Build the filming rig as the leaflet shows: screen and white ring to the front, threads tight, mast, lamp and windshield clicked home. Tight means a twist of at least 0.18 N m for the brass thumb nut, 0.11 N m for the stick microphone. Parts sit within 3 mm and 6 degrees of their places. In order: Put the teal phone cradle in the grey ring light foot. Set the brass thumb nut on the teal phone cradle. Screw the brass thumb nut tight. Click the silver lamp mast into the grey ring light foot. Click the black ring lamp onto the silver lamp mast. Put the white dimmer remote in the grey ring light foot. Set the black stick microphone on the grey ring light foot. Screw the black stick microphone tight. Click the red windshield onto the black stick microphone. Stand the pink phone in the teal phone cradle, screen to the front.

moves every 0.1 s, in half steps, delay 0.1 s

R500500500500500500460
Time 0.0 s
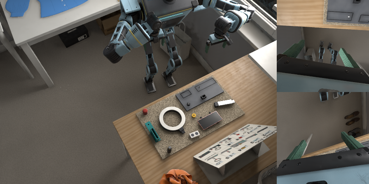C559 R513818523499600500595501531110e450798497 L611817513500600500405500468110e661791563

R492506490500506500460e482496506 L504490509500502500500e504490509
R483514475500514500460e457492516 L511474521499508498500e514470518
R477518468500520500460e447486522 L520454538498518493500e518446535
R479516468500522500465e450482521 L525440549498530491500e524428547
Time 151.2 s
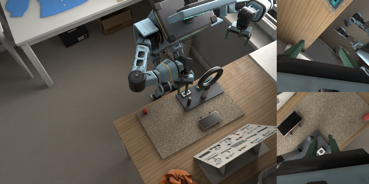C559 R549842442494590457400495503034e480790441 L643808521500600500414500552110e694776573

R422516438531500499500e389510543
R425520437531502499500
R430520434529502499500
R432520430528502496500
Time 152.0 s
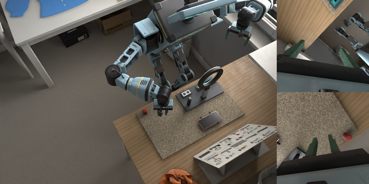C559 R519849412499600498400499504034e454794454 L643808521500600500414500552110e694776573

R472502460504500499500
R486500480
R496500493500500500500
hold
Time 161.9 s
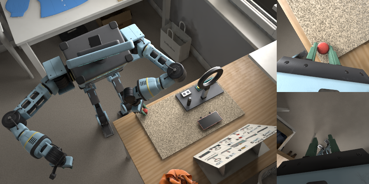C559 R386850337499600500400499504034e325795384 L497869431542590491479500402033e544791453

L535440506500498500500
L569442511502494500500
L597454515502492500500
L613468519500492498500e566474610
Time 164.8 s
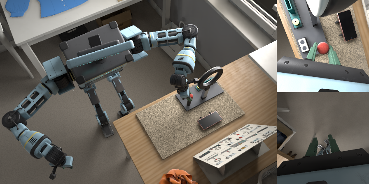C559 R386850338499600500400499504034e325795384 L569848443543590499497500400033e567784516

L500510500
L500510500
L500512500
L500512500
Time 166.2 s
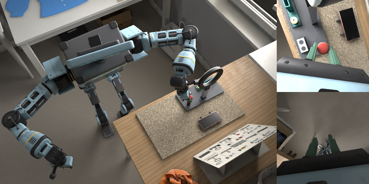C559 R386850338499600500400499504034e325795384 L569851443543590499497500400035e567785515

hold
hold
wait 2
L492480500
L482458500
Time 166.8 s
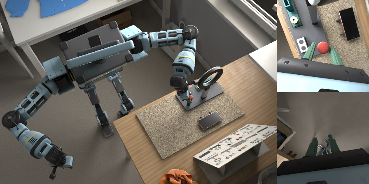C559 R386850338499600500400499504034e325795384 L568850443543590499497500400044e567785515

L479436493500496498500
L488426481501492494540
L515440454504484493540
L542468430505478489536e488464415
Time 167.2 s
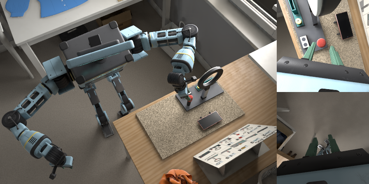C559 R386850338499600500400499504034e325795384 L566836440545589501501501400056e566779509

L552500420506474485500
L553524424506472483500
L549546434504472482500
L546560439503474480500
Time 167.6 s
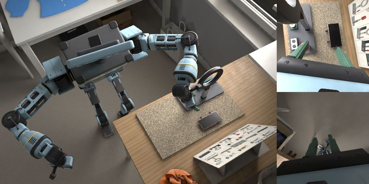C559 R386850337499600500400499504034e325795384 L577837423553584516522504403085e562778486

L542572446503476480500
L538578452503476480500
L540578460502478482500
L540574472501484486500
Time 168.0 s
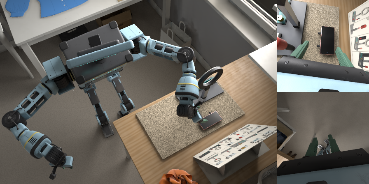C559 R386850337499600500400499504034e325795384 L586853412559575529541503409085e555789467

L535558490500490490500
L530540503499496494500
L517522506
hold
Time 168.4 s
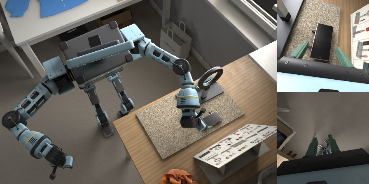C559 R386850338499600500400499504034e325795384 L593864410562571534548501412085e552796462

hold
hold
L509510504
L517518508500500498500
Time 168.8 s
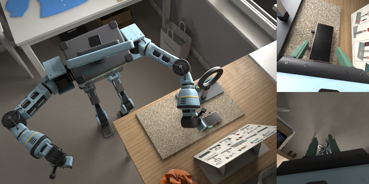C559 R386850337499600500400499504034e325795384 L593864410562571534547500412085e552796463

L522526511
L524528512
L520524511
L515516508
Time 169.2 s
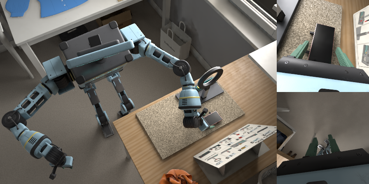C559 R386850337499600500400499504034e325795384 L598870413563570534548500412085e552799464

L509510504
hold
L500500500
L498498500500500500460
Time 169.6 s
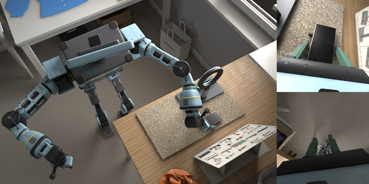C559 R386850338499600500400499504034e325795384 L600871414563570534547500412085e553800464

L500498500500500500460
L500500500500500500460
L500500500500500500460
L500500500498500500490
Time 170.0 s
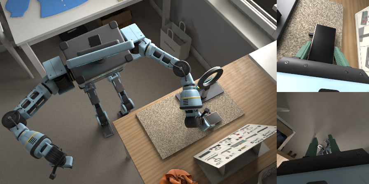C559 R386850338499600500400499504034e325795384 L599871414563570534547500412070e553800464

L500500500498500500490
L500500500500500500490
hold
hold
hold
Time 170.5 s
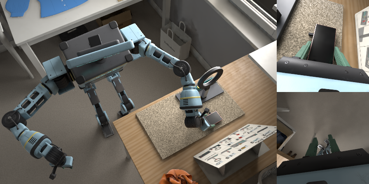C559 R386850338499600500400499504034e325795384 L599871414563570534547500412070e553800464

hold
L500476500
L496448501
L482418500
L465402502e510438519
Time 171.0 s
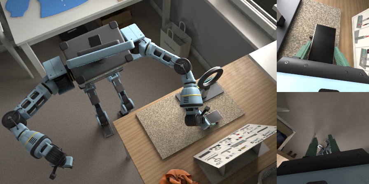C559 R386850337499600500400499504034e325795384 L598861414563570533547500412070e555794466

L450394502498498501500e507430520
L438398508493496502500
L428410516484492506500
L422424524473488510500
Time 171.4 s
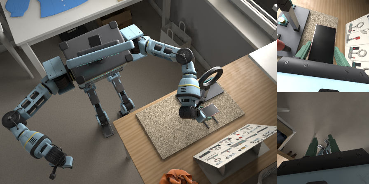C559 R386850337499600500400499504034e325795384 L585839415560574530549495413070e557780473

L420440534467484510500
L420452542464480512500
L423464554462476513500
L428474561459472515500
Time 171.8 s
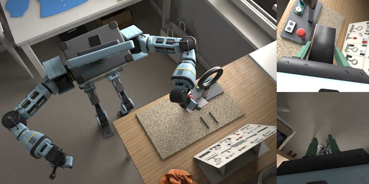C559 R386850337500600500400500504034e325795384 L567828424551585515562476425070e562775489

L438482571459470515500e521504591
L450490579459468515500e518512603
L474496584459468517500e514530621
L498502586461466517500e507546633
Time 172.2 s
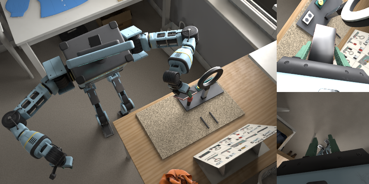C559 R386850337500600500400500504034e325795384 L557826441540592498580464451070e566779512

L524506580459464517500e495558643
L546508573459464515500e478562643
L558510565461464515500
L566510559461464515500
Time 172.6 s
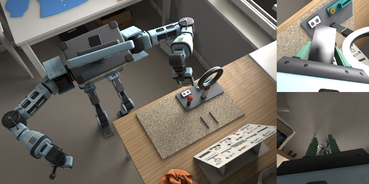C559 R386850338500600500400500504034e325795384 L565828457532592478593465487070e562792543

L571510554460464513500
L576510551460466513500
L579510550462468513500
L583512549462470513500
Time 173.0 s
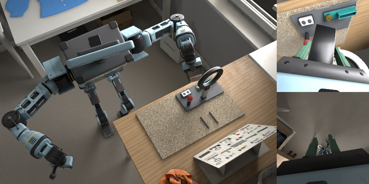C559 R386850338500600500400499504034e325795384 L582830469531586459595476521070e550804563

L587514548462472512500
L587518548464476512500e459534535
L582524544469480511500e467532525
L573528538473482508500e478526513
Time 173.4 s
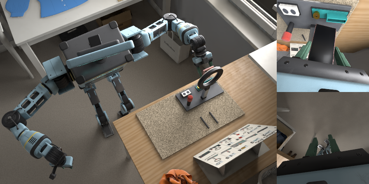C559 R386850338500600500400499504034e325795384 L601835479532576443590494543070e540811572

L549534526483488504500
L524534512491494502500
L507522504e497494505
hold
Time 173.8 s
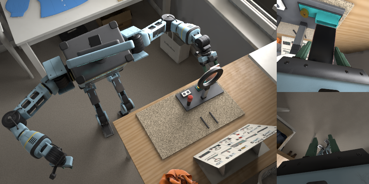C559 R386850338499600500400499504034e325795384 L608841483534571439587500548070e538813573

hold
hold
L500500500
L498502500498500500500
L498506500496502499500
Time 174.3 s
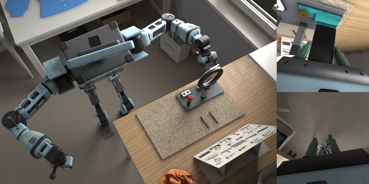C559 R386850338499600500400499504034e325795384 L608841483534571439588500548070e538812574

L498508500
L498508500
L500510500
L500510500
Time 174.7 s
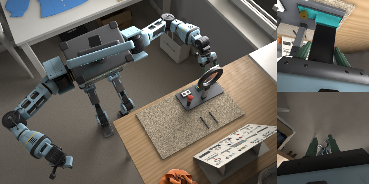C559 R386850338499600500400499504034e325795384 L607843483534570438588500548070e537813574

L500510500
L500510500
L500510500
L500510500
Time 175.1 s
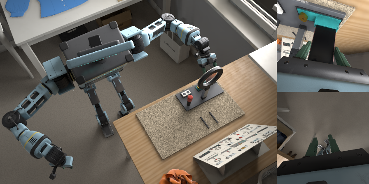C559 R386850338499600500400499504034e325795384 L608846483534570438588500548070e537813574

L500510500
L498510500
L498510500
L500510500
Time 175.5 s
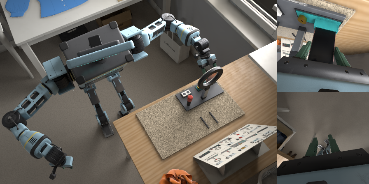C559 R386850338499600500400499504034e325795384 L607848483534570438588500548070e537813574

L500510502
L500512500e499510498
L500512500e499510498
L500510500
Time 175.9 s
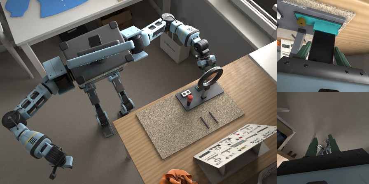C559 R386849338499600500400499504034e325795384 L607851483534570438588500548070e537814574

R500500500 L500500500
hold
L500500500
hold
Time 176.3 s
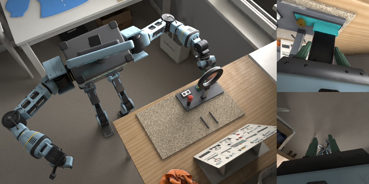C559 R386850337499600500400499504034e325795384 L607851483534570437588500548070e537814574

hold
hold
L500500500500500500514
L500500500500500500511
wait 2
